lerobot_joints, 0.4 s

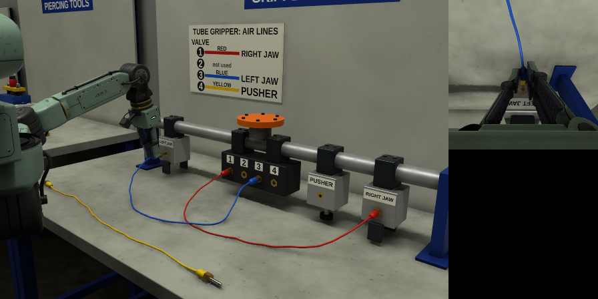R joints -68 96 74 69 -90 -93 -3, 795 340 911, 24 0 -97, -1 100 0, 13. Torso joints 579. Base. Camera -12 -702 1263, 71 65 -26, 68 -74 0
{"j1.pos": -68.0, "j2.pos": 96.2, "j3.pos": 74.4, "j4.pos": 69.4, "j5.pos": -89.6, "j6.pos": -93.0, "j7.pos": -3.0, "grip.pos": 11, "t1.pos": 578.6, "forward.pos": 0.0, "left.pos": 0.0, "turn_left.pos": 0.0}

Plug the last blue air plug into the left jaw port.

{"j1.pos": -63.1, "j2.pos": 97.2, "j3.pos": 76.0, "j4.pos": 62.1, "j5.pos": -89.5, "j6.pos": -91.9, "j7.pos": -0.7, "grip.pos": 0, "t1.pos": 579.9, "forward.pos": 0.0, "left.pos": 0.0, "turn_left.pos": 0.0}
